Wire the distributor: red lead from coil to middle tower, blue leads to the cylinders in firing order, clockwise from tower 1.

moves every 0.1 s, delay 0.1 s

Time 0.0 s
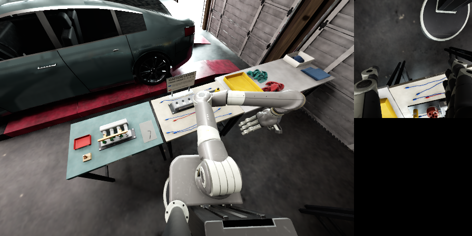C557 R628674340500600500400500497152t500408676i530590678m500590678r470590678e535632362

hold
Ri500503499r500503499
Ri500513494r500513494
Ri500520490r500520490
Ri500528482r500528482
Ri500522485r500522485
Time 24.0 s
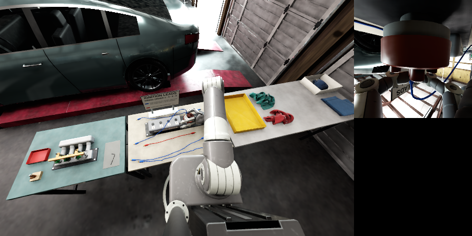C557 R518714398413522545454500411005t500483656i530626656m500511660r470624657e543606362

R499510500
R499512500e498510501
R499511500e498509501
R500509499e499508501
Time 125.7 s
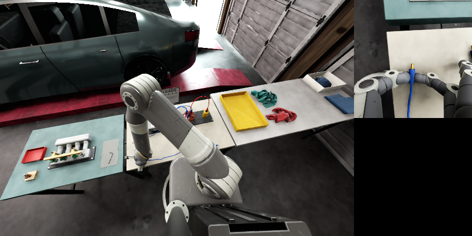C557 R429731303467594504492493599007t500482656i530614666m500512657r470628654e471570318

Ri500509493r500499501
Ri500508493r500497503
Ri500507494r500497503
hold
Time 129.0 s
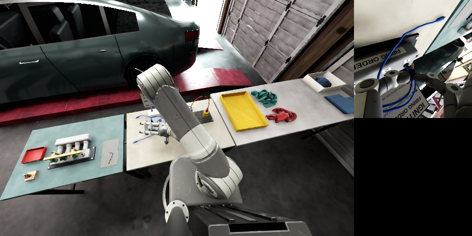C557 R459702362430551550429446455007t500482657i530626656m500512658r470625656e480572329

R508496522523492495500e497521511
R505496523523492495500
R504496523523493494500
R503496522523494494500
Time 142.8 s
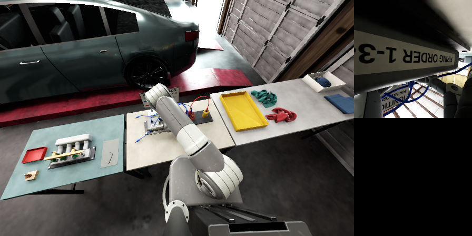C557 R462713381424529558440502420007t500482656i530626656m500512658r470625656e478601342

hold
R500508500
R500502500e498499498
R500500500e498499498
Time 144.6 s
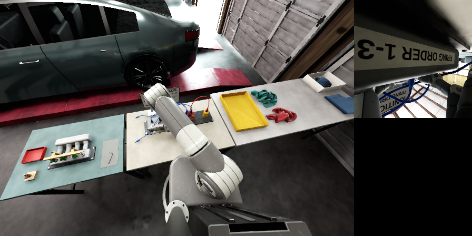C557 R462713381425531558439501421025t500474657i530625656m500523660r470625656e478600340

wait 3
R500497501
R500494501
R499493501
R499494500499500501500
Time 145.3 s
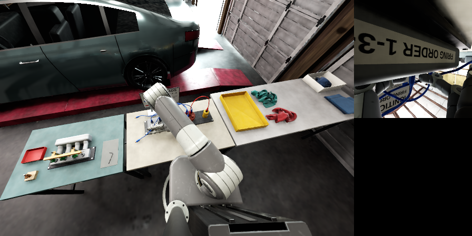C557 R462711381425531558439501421025t500474658i530625657m500523660r470625656e478598340

R500496500
hold
hold
hold
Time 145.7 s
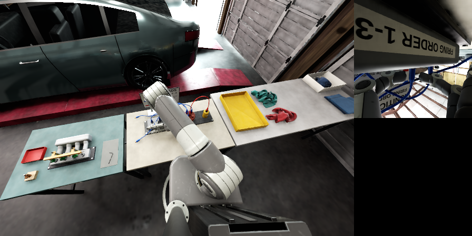C557 R462710381424531558439499421025t500474658i530625657m500523660r470625656e478597340

hold
hold
R499501501501500500500
R499502501
R499502501
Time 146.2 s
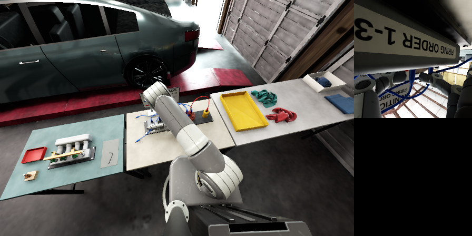C557 R462710381424530558439500421025t500474658i530625657m500523660r470625656e478597340

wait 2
R500500500
hold
Rt500505500m500496500
Rt500506500m500495500
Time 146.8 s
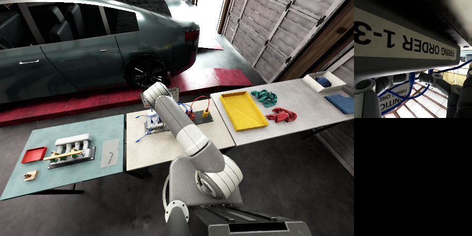C557 R462711381424530558439500421025t500474658i530625657m500523660r470625656e478598340

hold
Rt500504500m500495500
Rm500495500
Rt500503500m500495500
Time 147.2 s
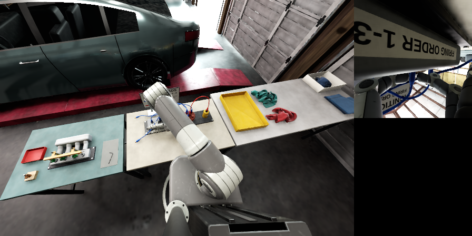C557 R462711381424530558439500421014t500480658i530625657m500517660r470625656e478598340

Rt500498500m500495500
Rt500499500m500499500
Rt500505497i500498502m500492495r500498502
Rt500511494i500495505m500484490r500494505
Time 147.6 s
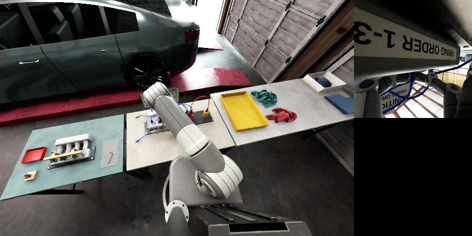C557 R462711381424530558439500421011t500479658i530625657m500514660r470625656e478598340

Rt500515492i500491508m500478486r500490508
Ri500491507m500480487
Rt500515492i500492506m500479487r500492506
Ri500492506r500492506
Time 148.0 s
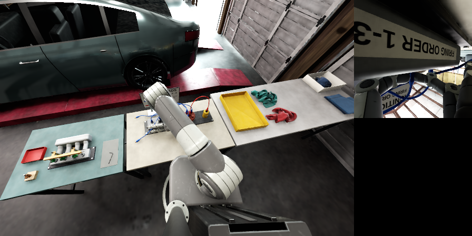C557 R462711381424530558439500421006t500482657i530616664m500511659r470616664e478598340

R500500500500500499500i500492505m500478486r500492505
Ri500492505r500492505
Ri500493505r500492505
Ri500492505r500492505
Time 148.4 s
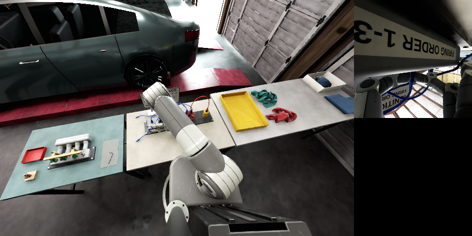C557 R462711381424531558439500420006t500483657i530611668m500512659r470607670e478597340

hold
Rt500515492i500496503r500496502
Ri500494504
Ri500507495r500510494
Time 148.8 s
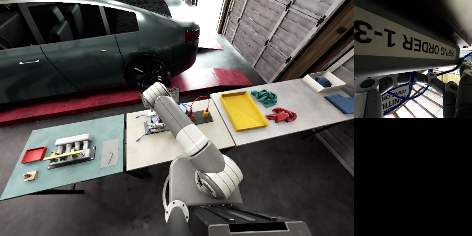C557 R462711381424531557440500420006t500483657i530611668m500512659r470599675e478597340

Ri500505496m500477486r500514491
Rr500514491
Ri500505496r500513490
Ri500509493m500477485r500513490
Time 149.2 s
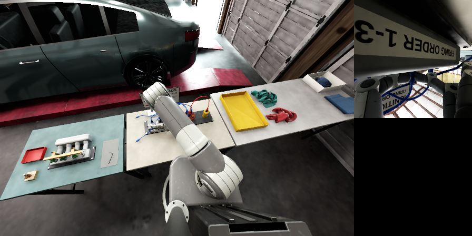C557 R462711381424531558440500420006t500483657i530615665m500512659r470613666e478597339

Ri500509492r500511491
hold
Ri500505495r500504497
hold
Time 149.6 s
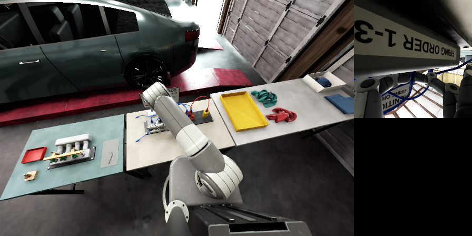C557 R462711381424531558439500421006t500483657i530621661m500512659r470625656e477597339

hold
R500502500
R500503500
R500505501
R499506501
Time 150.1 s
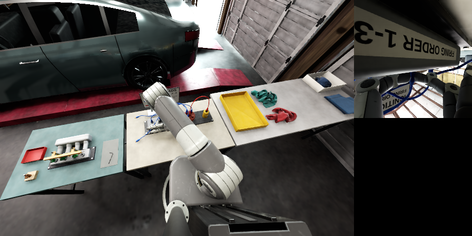C557 R461711382424531558439501420006t500483657i530622659m500512659r470626655e477598340

R499509501500500500500
R499511501
R500511500
R500511500
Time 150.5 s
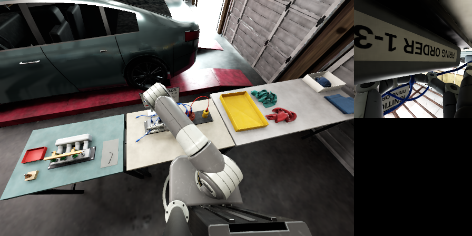C557 R461712382424530558440501420005t500483657i530622659m500512659r470626656e477599341

R501508500
R502508499
hold
R501508500
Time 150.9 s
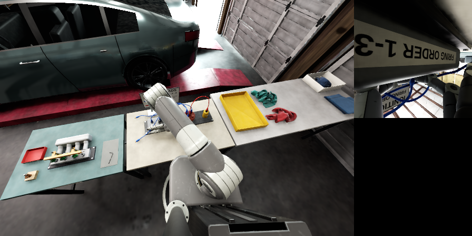C557 R462712382424530558440501420005t500483657i530622659m500512659r470626656e478600341

R500508501
hold
R499508501
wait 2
R500509501
R501509500
R500509501
hold
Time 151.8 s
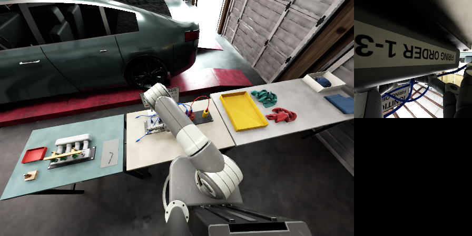C557 R461712382424530558440501420005t500483656i530622659m500512659r470626656e478600341

hold
R500506501
R500502501
R500500501
R500499501
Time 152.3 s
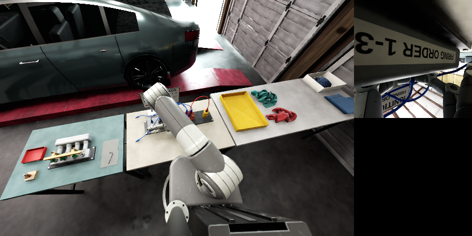C557 R462712381424531558439501420005t500483657i530622659m500512659r470626656e478599340

hold
hold
Rt500507496i500503498m500487493
R500501501t500500499i500501500m500499500
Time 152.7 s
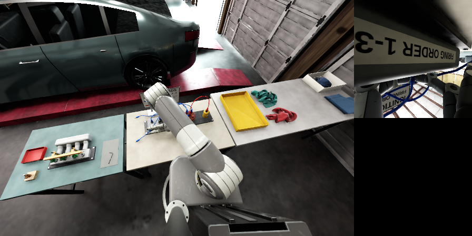C557 R462712381424530558439501420006t500483657i530623659m500512659r470626656e478599340

Rt500498500m500501500
Rt500497500i500499501m500502500
Rt500496500m500503500
Rt500492501i500501499m500509500
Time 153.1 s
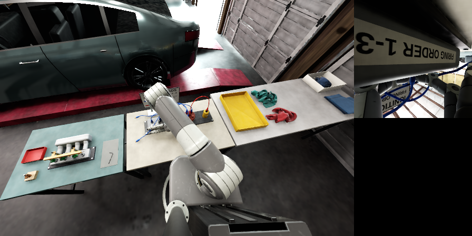C557 R462712381424530558439501420011t500480657i530622659m500515660r470626656e478599340

Ri500502498m500510500r500499501
Rt500496500m500508500
Rt500499500m500503500
R501499499i500504497r500499501
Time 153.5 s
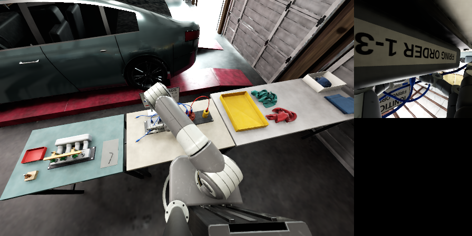C557 R462712381424530558439501420026t500475657i530621660m500524660r470625656e478599340

R504496496
R510491492
R519488485i500501499m500499500e509493505
R526488479
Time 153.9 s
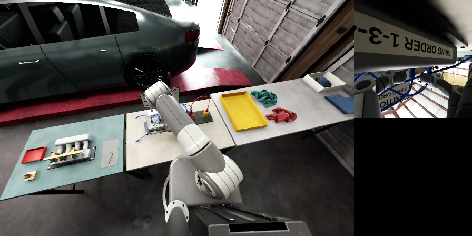C557 R466709378425531558439501421026t500475657i530625657m500524660r470625657e480596341

R526490474
R520492470
R504494464500498501500
R487496461500496501500
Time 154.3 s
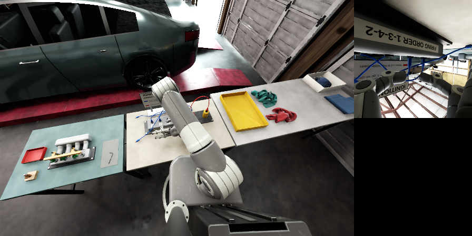C557 R474705364424531557440501420025t500475657i530624657m500523660r470625657e487595346

R473498460499495502500e489503494
R464499462499496502500
R457500469499499501500
R455500478498502500500
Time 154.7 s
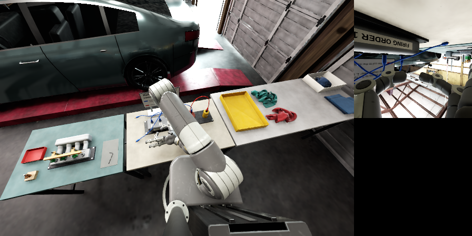C557 R459704348421530554443498418025t500475657i530624657m500523660r470625657e481595341

R462500488494504500500
R471501494491505501500e479480475
R479500497488505501500
R484500498487506501500
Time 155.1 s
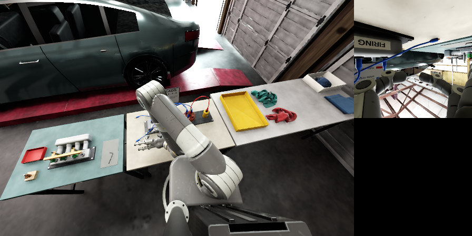C557 R445705345425536555438488423025t500475657i530624657m500523660r470625657e472588331

R489500499486505501500
R493500500485505502500
R494500500485505502500
R493500499485505501500
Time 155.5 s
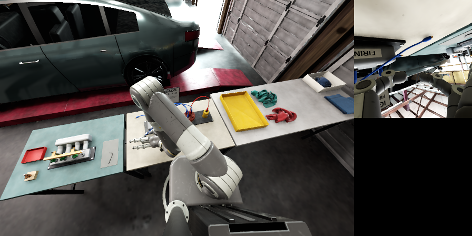C557 R441705344428545553432470433025t500475657i530624657m500523660r470625657e473578326

R493500499485505501500
R494499500485506501500
R494499501486506500500
R494500500486506499500
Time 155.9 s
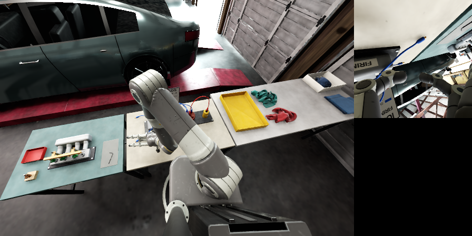C557 R438705344432555548427456447025t500475657i530624657m500523660r470625657e476569323

R493500499486506499500
R494500500487507500500
R494500500487507500500
R494499501487507499500
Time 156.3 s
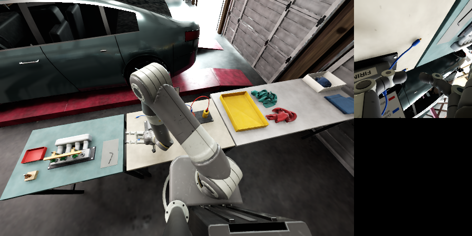C557 R435706344437565543423447465025t500475657i530624657m500523660r470625657e480562321

R493499500487507499500
R493500499487507498500
R494500500487508498500
R494500500487508498500
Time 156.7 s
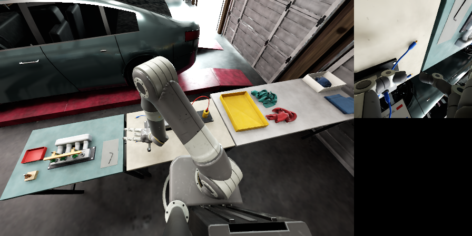C557 R433706344443574536419444485025t500475657i530624657m500523660r470625657e485557319

R493500501487509498500
R493500500487509498500
R493500500488509498500
R493500500488509497500
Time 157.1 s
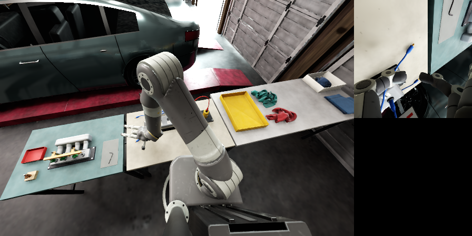C557 R430706344450581529416446507025t500475657i530624657m500523660r470625657e488554319

R493500500487510497500
R493500500488511497500
R493500500488511496500
R492500499488511496500
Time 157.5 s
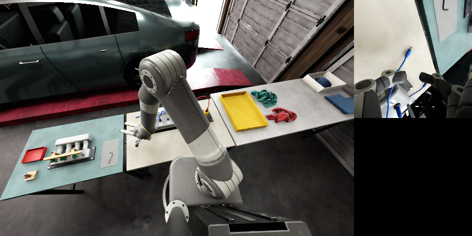C557 R427707343458588520417454531025t500475657i530624657m500523660r470625657e489553319

R492500500488513496500
R493501500488513495500
R492500500489513495500
R492500500489514495500
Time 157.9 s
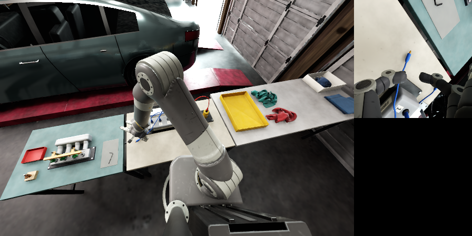C557 R423707343468594511423467554025t500475657i530624657m500523660r470625657e486553316

R492501499490514494500
R492501499490515494500
R491502500490515494500
R492504501491515494500
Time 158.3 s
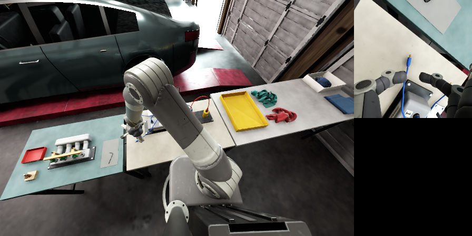C557 R420707343478597502435484575025t500475657i530624657m500523660r470625657e479556312

R494511500493513495500
R495518499495510496500
R497521500
R499520500
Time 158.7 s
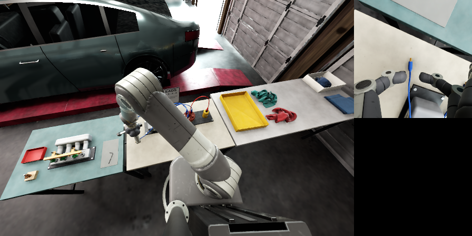C557 R418714342484599497447494584025t500475657i530624657m500523660r470625657e472563312

R501511500500500500500
R501503500
hold
hold
R501507500
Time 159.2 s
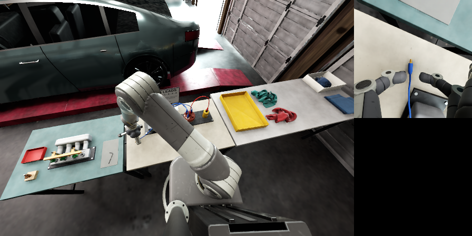C557 R418717343484599497447494584025t500475657i530624657m500523660r470625657e471565313

R501514500
R501519499
R500520500
R501517500501501500500
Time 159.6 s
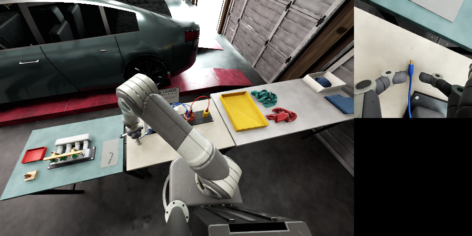C557 R418724342484599497447494584025t500475657i530624657m500523660r470625657e469571316

R500513500
R500510499500500500500
R500508500
R501506500
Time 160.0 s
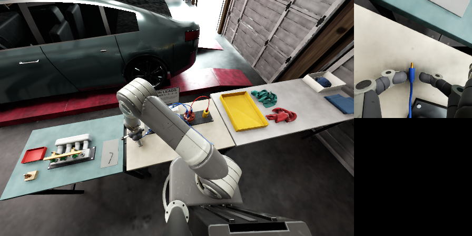C557 R418729342484599497447494585025t500475657i530624657m500523660r470625657e467575317

R500505500
hold
R500500500
hold
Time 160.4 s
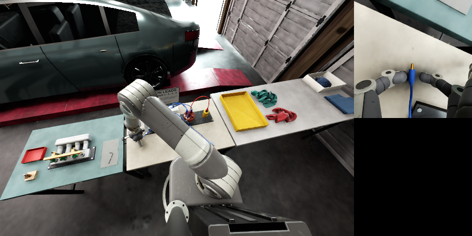C557 R418731342484599497447494585025t500475657i530624657m500523660r470625657e467576317

Rt500500501
Rt500503501m500496501
Rt500504500
Rt500505500m500495500
Rt500504500m500495500
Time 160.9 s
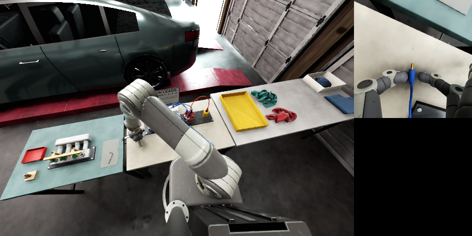C557 R418731342484599497447494585018t500478658i530624657m500520660r470625657e467575317

Rt500503500m500495500
Rt500503500m500495500
Rt500503500m500495500
Rt500499500m500499500
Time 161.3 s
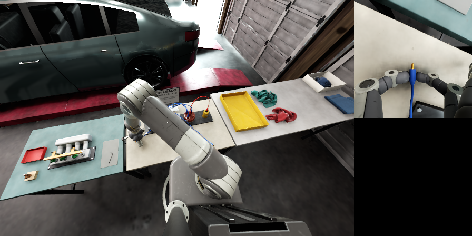C557 R418731342484599497447494585011t500481658i530624657m500515661r470625657e467575317

Rt500504497i500497503m500491495r500498502
Rt500509494i500493506m500483489r500495505
Rt500514491i500493506m500477484r500491508
Rt500513492i500492506m500479486r500491507
